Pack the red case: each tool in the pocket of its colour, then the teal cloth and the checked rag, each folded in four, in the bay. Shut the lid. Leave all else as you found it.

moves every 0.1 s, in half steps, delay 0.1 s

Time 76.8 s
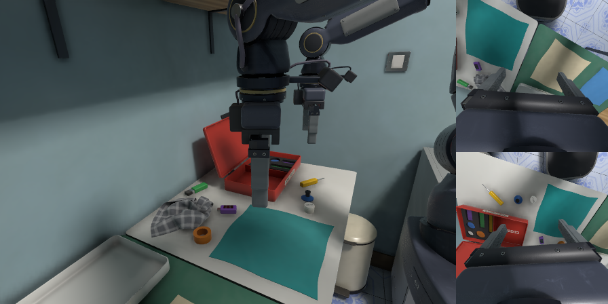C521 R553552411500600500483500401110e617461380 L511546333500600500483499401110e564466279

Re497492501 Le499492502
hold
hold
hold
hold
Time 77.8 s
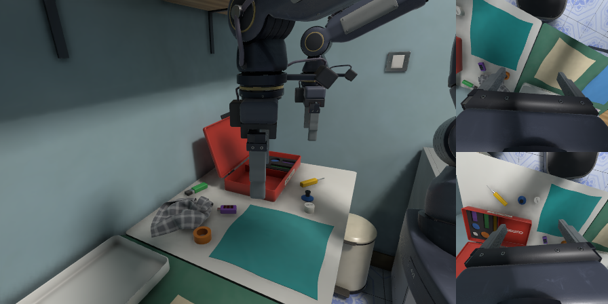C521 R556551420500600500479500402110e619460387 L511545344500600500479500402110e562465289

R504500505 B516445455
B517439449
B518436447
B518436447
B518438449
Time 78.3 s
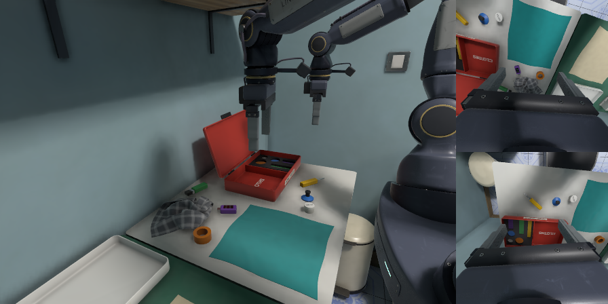C521 R577551461500600500462500407110e633460417 L519545394500600500462500407110e559465331

B516447455
B514455462
B510466472
B506479483
hold
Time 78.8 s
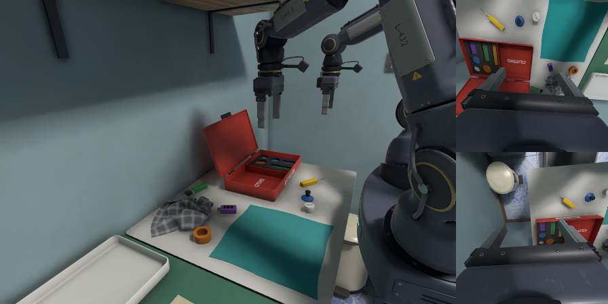C521 R595552487500600500451500413110e645460436 L529546428500600499451499413110e561465358

hold
hold
hold
hold
hold
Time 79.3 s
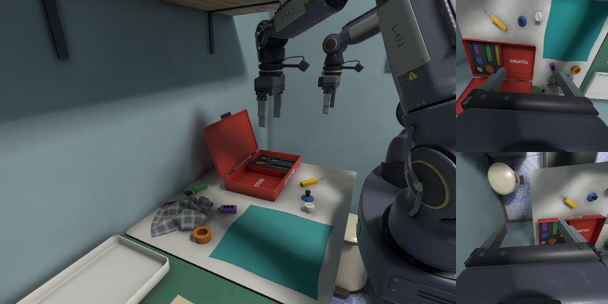C521 R595552487500600500451500413110e645460436 L529546428500600500451499413110e561465359

hold
hold
E511507
E537521
E572541
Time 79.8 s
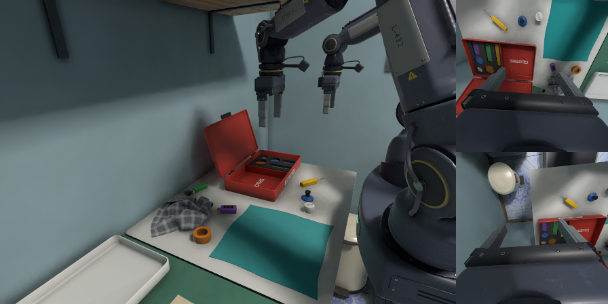C521 R595552487500600500451500413110e645460436 L529545428500600500451500413110e561465359

E604559
E625572
E630575
E618568
E588551
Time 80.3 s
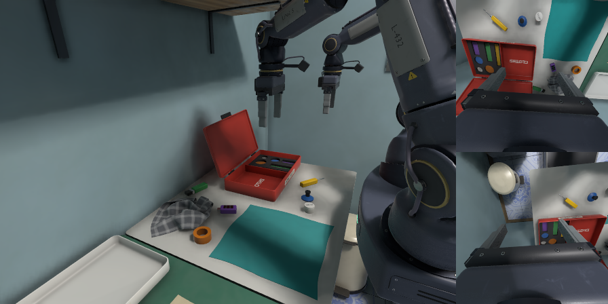C521 R595552487500600500451500413110e645460436 L529546428500600500451500413110e561465359

hold
hold
hold
hold
hold
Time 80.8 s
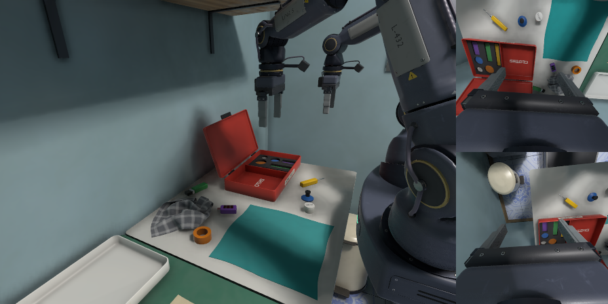C521 R595552487500600500451500413110e645460436 L529545428500600500451500413110e561465359

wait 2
L491506496501510502460
L481514495502520503460
L471522494502528503460
L465526495503536505500
L463526496503538505460
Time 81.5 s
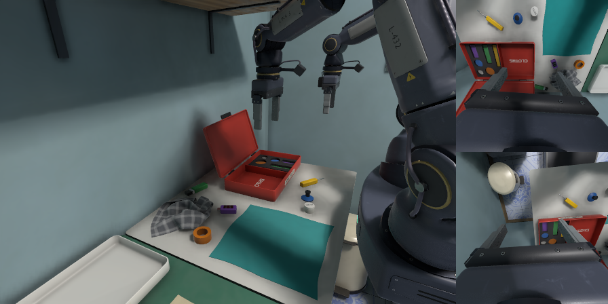C521 R595552487500600500451500413110e645460436 L525549427498600501439499421089e558466359

L462528495504540507460
L462528495504540507466
L462526495503538505500
L462526495503538505500
L462528495503538505500
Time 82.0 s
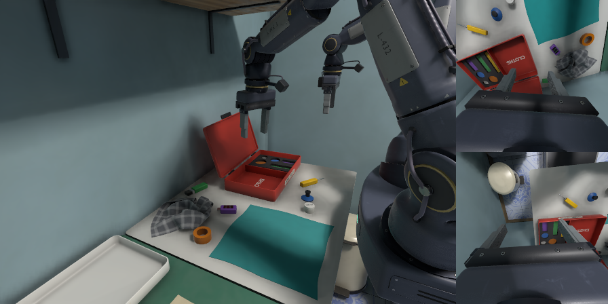C521 R595552487500600500451500413110e645460436 L515556427494600505415497447052e551468359

L464528494504538507500
L462528495504538507500
L463526496503538505500
L462528495503540505500
L463528496503538505500
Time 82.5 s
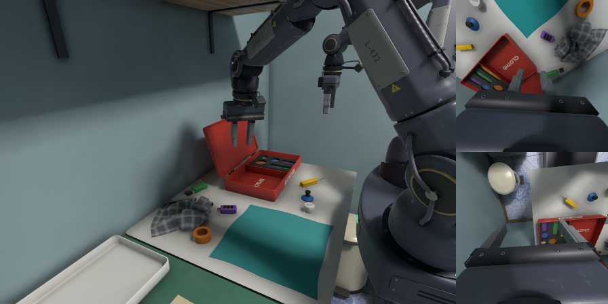C521 R595552487500600500451500413110e645460436 L505564426492599509402494479036e543472358

L462526495504538507500
L462526495504540507500
L465526495503538505500
L466528497503538505500
L467526499503538505500
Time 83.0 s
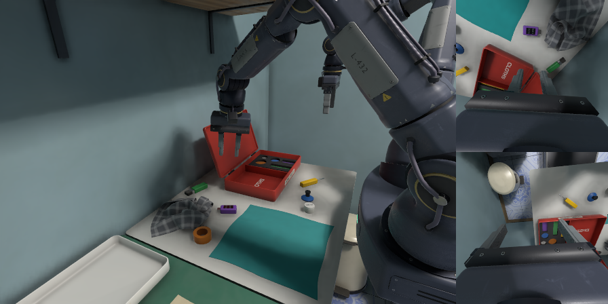C521 R595552487500600500451500413110e645460436 L496571425491599515401489513036e534476356

L470522501504538507500
L472522503504538507500
L475520505503536505500
L474522506503532505500
L465532516502526503500
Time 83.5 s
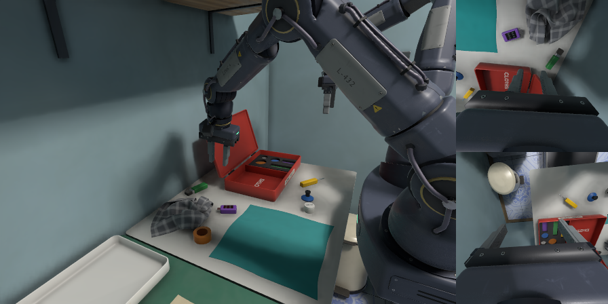C521 R595552487500600500451500413110e645460436 L488578426493598520412484544036e526483355

L452542526502522503500
L447548536502520503500
L449546544502520503500
L452546549502520503500
L454544553502520503500
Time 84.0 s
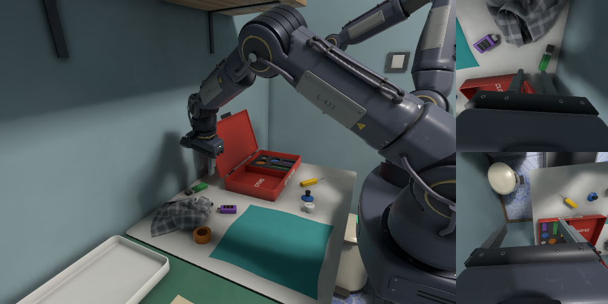C521 R595552487500600500451500413110e645460436 L476589435494597522423482561036e517500363

L461540548502518503500
L468534540504516502500
L482518520504510502500
L493506504
L500496500
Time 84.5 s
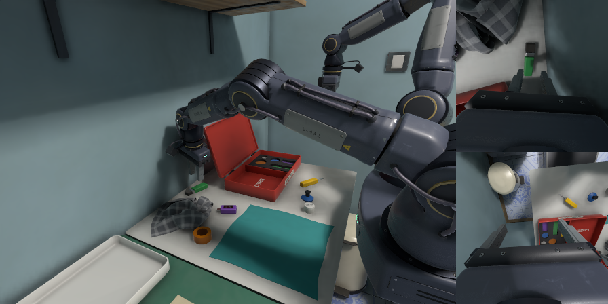C521 R595552487500600500451500413110e645460436 L468597444496597524432479570036e514515370

hold
hold
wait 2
L502498496
L502496496
L502496496
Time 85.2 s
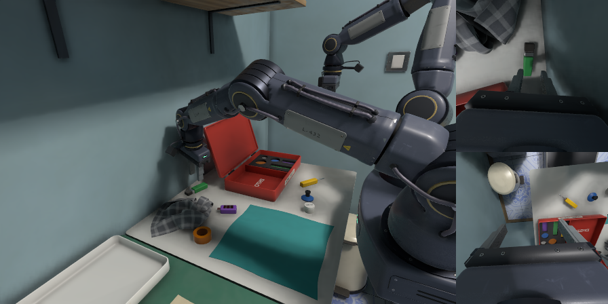C521 R595552487500600500451500413110e645460436 L468597444495597525432479570036e514514370

hold
hold
L501498497
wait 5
L502520499499502498500
L504540500496506498500
L504548500
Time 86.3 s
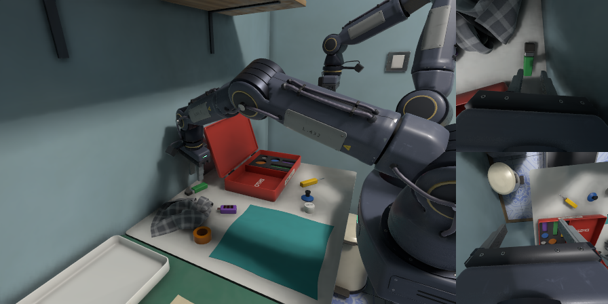C521 R595552487500600500451500413110e645460436 L468599444496597524432480571036e514517371

L502540499
L503530494499502498500
L507522489494502494500
L518512483488500488500
L523504477485500486500
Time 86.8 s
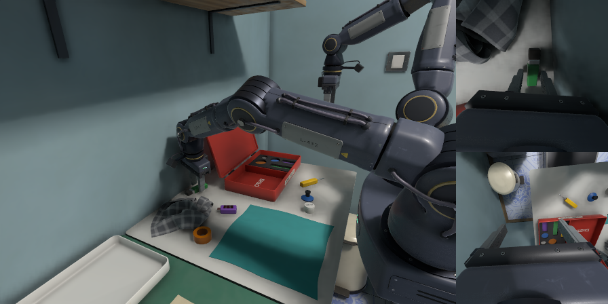C521 R595552487500600500451500413110e645460436 L469608443500598520433485573036e514524373

L522500475483500487500
L517498478486500488500
L511500487
L505500492496500498500
hold
